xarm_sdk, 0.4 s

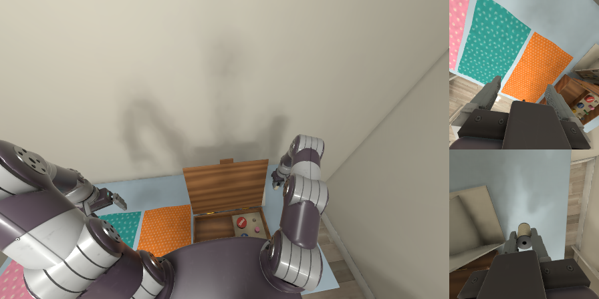R 454 -397 107, 0 0 -100, 1 -100 0, 29. L 307 406 333, 0 0 -100, 34 -94 0, 94. Base. Camera 23 -11 929, 68 -9 -72, -14 -99 0
right.set_servo_cartesian([454.3, -397.5, 106.8, 179.9, 0.2, 0.3])
right.set_gripper_position(264)
left.set_servo_cartesian([307.3, 405.5, 333.4, -179.9, -0.3, 19.8])
left.set_gripper_position(850)
base.move(0.0, 0.0, 0.0)

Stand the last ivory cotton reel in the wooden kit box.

right.set_servo_cartesian([370.2, -397.2, 141.3, 180.4, 0.4, 0.2])
right.set_gripper_position(222)
left.set_servo_cartesian([307.3, 405.7, 333.4, -179.9, -0.4, 19.8])
base.move(-0.1, -0.1, 0.0)
